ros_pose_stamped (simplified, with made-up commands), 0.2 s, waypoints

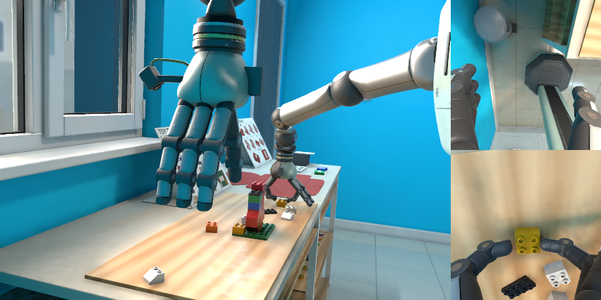R 530 -675 25, 1 -1 -100, -100 -3 -1, 34, tips 0 -26 129, 23 102 129, 0 25 130, -23 102 129. L 395 289 279, 0 0 -100, 0 -100 0, 126, tips 0 76 145, 23 -74 147, 0 -74 147, -23 -74 147. Base. Camera 214 725 373, 36 -93 -12, -93 -36 5
right_pose: {position: {x: 0.5305, y: -0.6745, z: 0.0252}, orientation: {x: -0.717, y: 0.697, z: -0.004, w: 0.000}}
right_gripper: {position: 0.0335}
right_thumb: {thumb_x: 0.0000, thumb_y: -0.0261, thumb_z: 0.1290}
right_index: {index_x: 0.0230, index_y: 0.1024, index_z: 0.1289}
right_middle: {middle_x: 0.0000, middle_y: 0.0251, middle_z: 0.1304}
right_ring: {ring_x: -0.0230, ring_y: 0.1024, ring_z: 0.1292}
left_pose: {position: {x: 0.3955, y: 0.2890, z: 0.2791}, orientation: {x: -1.000, y: 0.000, z: 0.001, w: 0.001}}
left_gripper: {position: 0.1261}
left_thumb: {thumb_x: 0.0000, thumb_y: 0.0757, thumb_z: 0.1449}
left_index: {index_x: 0.0230, index_y: -0.0741, index_z: 0.1465}
left_middle: {middle_x: 0.0000, middle_y: -0.0741, middle_z: 0.1465}
left_ring: {ring_x: -0.0230, ring_y: -0.0741, ring_z: 0.1465}
base: {forward: 0.0000, left: 0.0000, turn_left: 0.000}

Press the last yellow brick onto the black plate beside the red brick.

right_pose: {position: {x: 0.5308, y: -0.6743, z: 0.0228}, orientation: {x: -0.717, y: 0.697, z: -0.005, w: 0.001}}
right_gripper: {position: 0.0272}
right_thumb: {thumb_x: 0.0000, thumb_y: -0.0251, thumb_z: 0.1293}
right_index: {index_x: 0.0230, index_y: 0.1019, index_z: 0.1294}
right_middle: {middle_x: 0.0000, middle_y: 0.0201, middle_z: 0.1304}
right_ring: {ring_x: -0.0230, ring_y: 0.1019, ring_z: 0.1296}
left_pose: {position: {x: 0.3950, y: 0.2891, z: 0.2793}, orientation: {x: -1.000, y: 0.000, z: 0.001, w: 0.000}}
base: {forward: 0.0001, left: -0.0001, turn_left: -0.001}
